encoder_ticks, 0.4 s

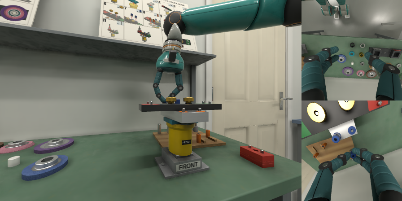R joints 129 75 -87 108 108 -83 -9, 495 -183 166, 12 7 -99, 35 93 11, 2, tips 0 -10 145, 12 9 146, -12 10 146. L joints 144 90 -82 131 129 -96 -19, 320 210 233, 0 -1 -100, 4 100 -1, 64, tips 0 41 145, 12 -40 147, -12 -40 147. Torso joints 408. Base. Head -18 0. Camera 185 -28 159, 95 -31 0, -31 -95 0
3515,2907,1062,3281,3279,1105,1945,2,0,-10,145,12,9,146,-12,10,146,3686,3071,1118,3538,3514,960,1832,64,0,41,145,12,-40,147,-12,-40,147,408,0,0,2048,1843,2049

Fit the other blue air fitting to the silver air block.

3564,2916,1064,3368,3311,1098,2147,0,0,2,139,12,-1,142,-12,1,142,3686,3071,1118,3538,3513,961,1832,64,0,41,145,12,-39,147,-12,-39,147,408,0,0,2048,1844,2049
